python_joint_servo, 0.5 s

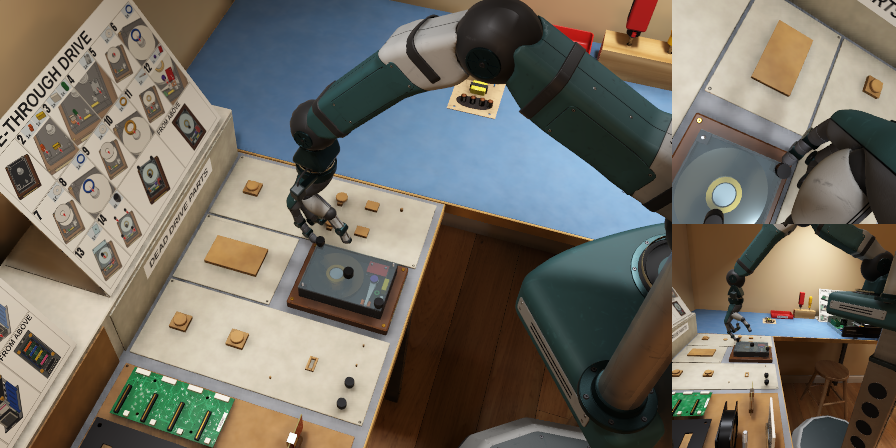R joints -43 57 85 38 8, 432 369 85, -49 -34 -80, 66 46 -60, 49, tips 15 3 124, 16 91 125, 6 44 74. Torso joints 740. Base. Camera -340 606 1145, 59 -19 -79, -31 -95 0
arm.servo_j([-0.743, 0.988, 1.482, 0.667, 0.133])
arm.gripper.move(0.049)
arm.move_thumb(0.015, 0.003, 0.124)
arm.move_index(0.016, 0.091, 0.125)
arm.move_middle(0.006, 0.044, 0.074)
torso.move(0.740)
base.move(0.000, 0.000, 0.000)

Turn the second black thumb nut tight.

arm.servo_j([-0.743, 0.942, 1.588, 0.613, 1.300])
arm.gripper.move(0.045)
arm.move_index(0.014, 0.083, 0.125)
